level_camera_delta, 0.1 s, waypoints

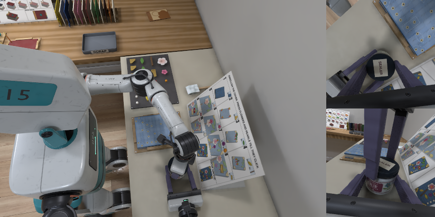R 89 881 208, -15 31 94, 99 0 15, 78. L 89 838 206, 0 100 -1, 34 1 94, 82. Base. Camera 898, 3 87 49, 100 -3 0

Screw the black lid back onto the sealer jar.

R499500500499500500491 L501501501500534500490 B500500500
